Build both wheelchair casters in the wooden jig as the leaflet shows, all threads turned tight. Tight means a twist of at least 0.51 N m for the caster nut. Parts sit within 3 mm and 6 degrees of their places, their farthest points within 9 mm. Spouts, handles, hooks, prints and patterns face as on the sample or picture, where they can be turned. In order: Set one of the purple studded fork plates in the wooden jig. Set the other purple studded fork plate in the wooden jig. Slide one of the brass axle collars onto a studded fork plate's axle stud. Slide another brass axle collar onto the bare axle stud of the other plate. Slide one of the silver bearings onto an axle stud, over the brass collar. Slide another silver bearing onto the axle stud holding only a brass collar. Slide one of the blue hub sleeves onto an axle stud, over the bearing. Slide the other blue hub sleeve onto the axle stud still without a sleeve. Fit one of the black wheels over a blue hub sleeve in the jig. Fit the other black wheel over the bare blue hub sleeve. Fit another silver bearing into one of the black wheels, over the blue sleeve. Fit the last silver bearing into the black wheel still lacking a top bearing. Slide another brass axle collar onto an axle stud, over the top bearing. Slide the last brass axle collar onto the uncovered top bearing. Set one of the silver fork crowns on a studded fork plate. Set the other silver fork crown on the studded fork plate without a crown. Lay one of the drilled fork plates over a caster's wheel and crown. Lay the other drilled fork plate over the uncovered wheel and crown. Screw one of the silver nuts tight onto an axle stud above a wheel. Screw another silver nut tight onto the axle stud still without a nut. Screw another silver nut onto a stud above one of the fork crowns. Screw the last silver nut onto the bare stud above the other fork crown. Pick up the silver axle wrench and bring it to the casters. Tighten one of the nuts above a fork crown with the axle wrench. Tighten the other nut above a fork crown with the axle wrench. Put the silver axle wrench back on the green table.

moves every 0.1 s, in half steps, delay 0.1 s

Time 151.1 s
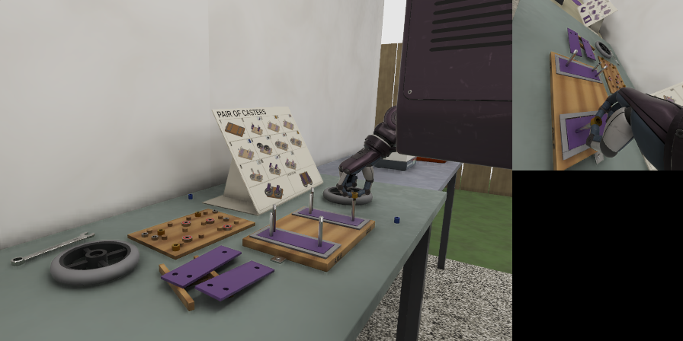C512 R560557443497600502401498483005t514526590i516549591m505538554r492535548l482535544e639481433

R498504498
R498510498
R498518498
R500526498
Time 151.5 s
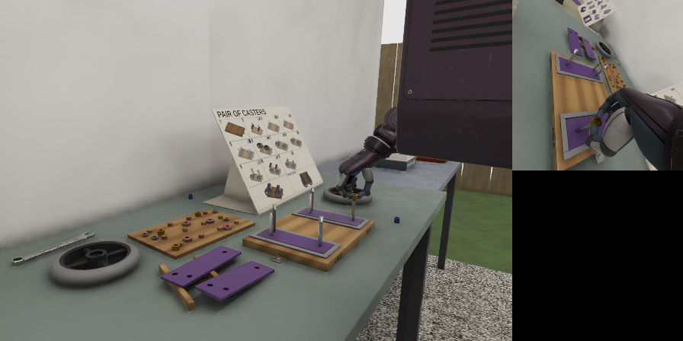C512 R560558443497600502401498483005t515526591i516549591m505538554r492535548l482535544e639482434

R500530498
R500532498t501504498
R498532496
R498532498
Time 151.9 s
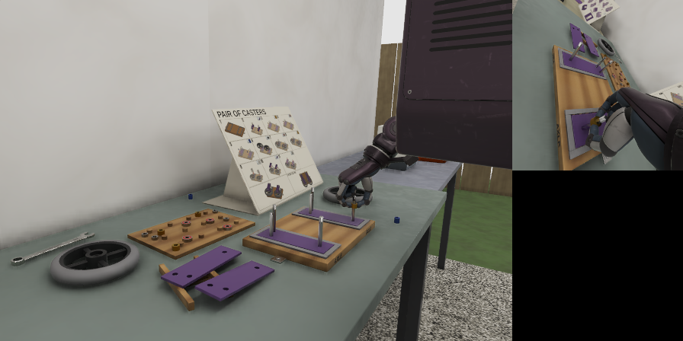C512 R560564443497600502401498483005t515526591i516549591m505538554r492535548l482535544e637483435

R500528498
R500524498
R500516498
R500510498
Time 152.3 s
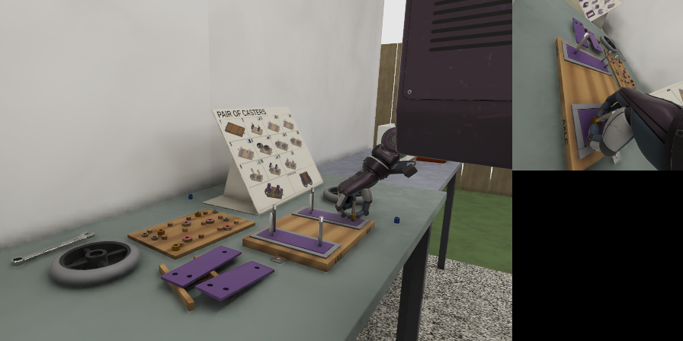C512 R560570443497600502401498483005t515526590i516549591m505538554r492535548l482535544e634485437

hold
R498500496
hold
hold
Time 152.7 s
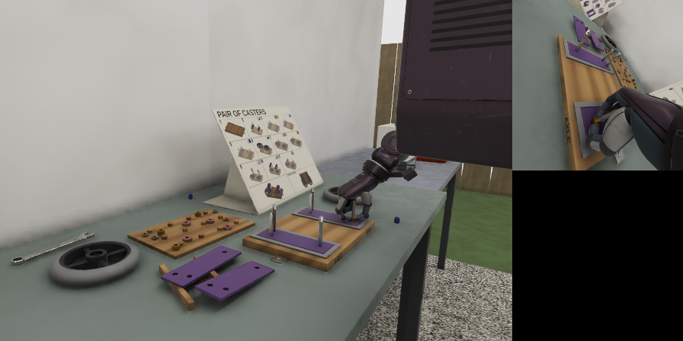C512 R560571443497600502401498483005t515526590i516549591m505538554r492535548l482535544e633486437

hold
Rt500502499i500498499
Rt500499500i500499500
Rt500498500i500502500
Rt500495501i500504500
Rt499494500i499508500m500500502r500500502l500500501
Rm500499505r500499504l500500502
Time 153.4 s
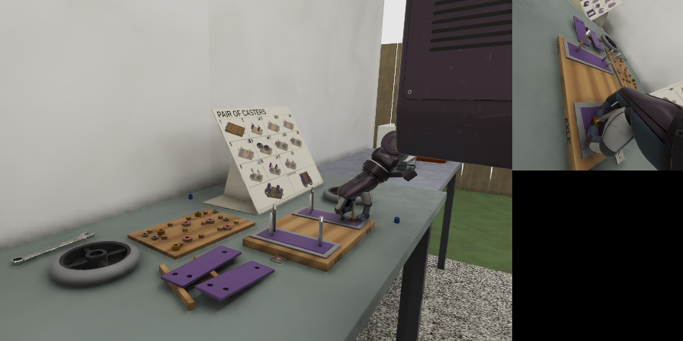C512 R560571443497600502401498483009t515523590i515552591m505538554r492535548l482535544e633486437

Rt498496500i499504500m500500505l500498504
Rt499499500m500500506r500500502l500499503
Rt500501500r500499504l501499504
R498498498t500503499i500497499m500499502r500499503
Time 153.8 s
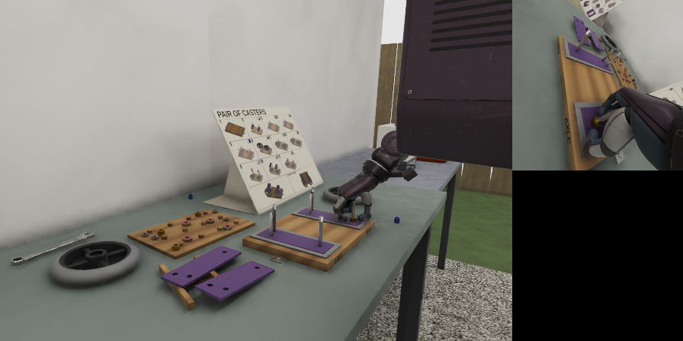C512 R560571443497600502401498483015t514519590i514557591m505537560r492534552l482533548e633486437

R498494498t501505499i501496499m500499498r500500499l501500499
R498490498t500504499m500500497r500500497
R498488498t500500501i500502501m500500501r500500501l500500501
R500488498r500500502l500500501
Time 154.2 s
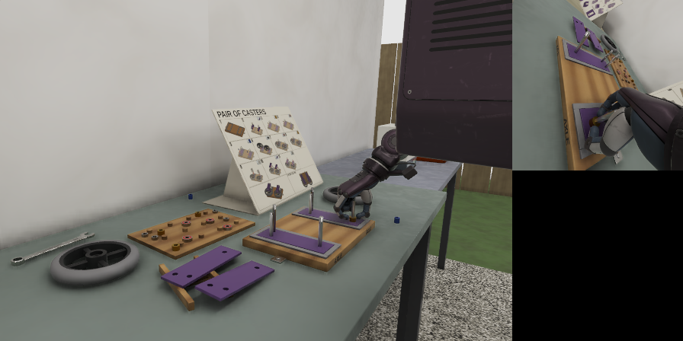C512 R560570443497600502401498483009t514523589i515554590m505537559r492534552l482533547e634485437

R500490498i499503501r500500503
Rl500500501
hold
hold
R498492498i500501500
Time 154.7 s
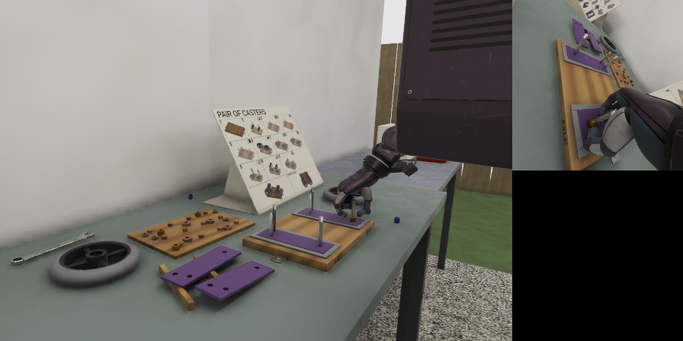C512 R560569443497600503401498483012t514522591i514557592m505536562r492534555l482533550e635485436

R498484498
R498468496
R498454496
R498442498
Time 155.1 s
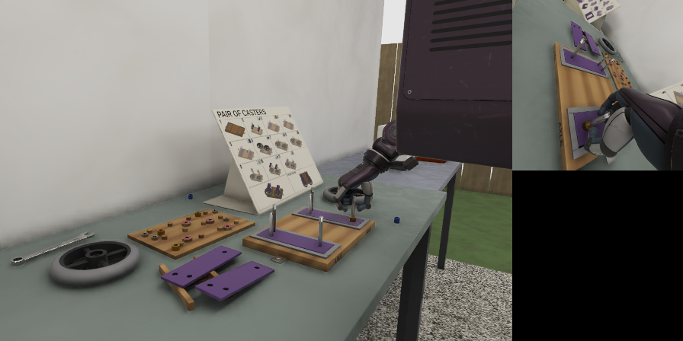C512 R560564443497600503401498483013t514522591i514558592m505536562r492534556l482533550e636484436

R498438500
R489440511500502500500
R478446524500504498500
R460464548500506498500
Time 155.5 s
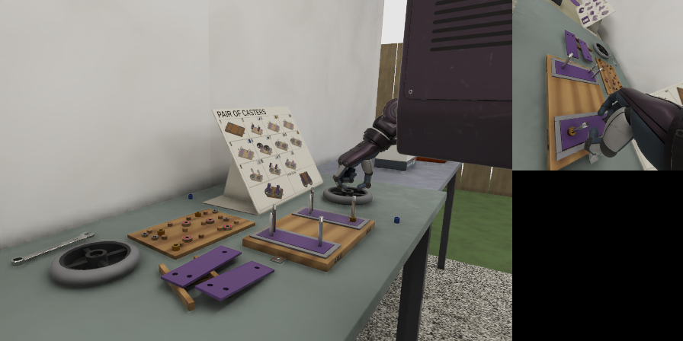C512 R559552444497600503401498484013t514522591i514558592m505536562r492534556l482533550e640481433

R446480567500510500500
R435492578498512500500
R430498575500516498500
R424502551500518498500
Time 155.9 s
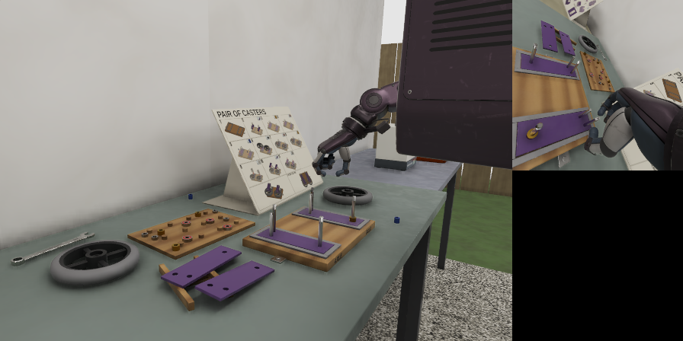C512 R546548460499600502400499493013t514522591i514558592m505536562r492534556l482533550e627480441

R422504523500520500500
R431510496500520500500e440490523
R448516485502516500500
R473510486502510502500
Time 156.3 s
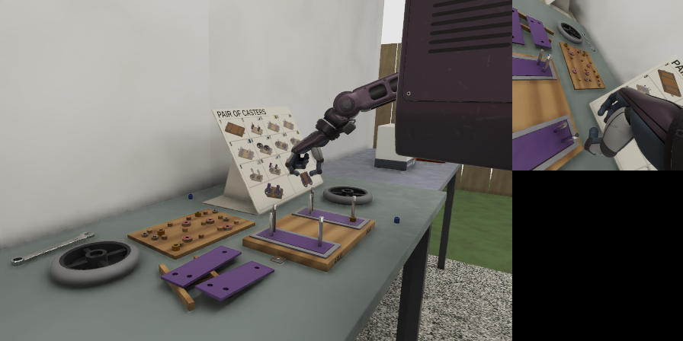C512 R533550463500600501400500505013t514522591i514558592m505536562r492534556l482533550e616479445

hold
R500500496500500500500
hold
hold
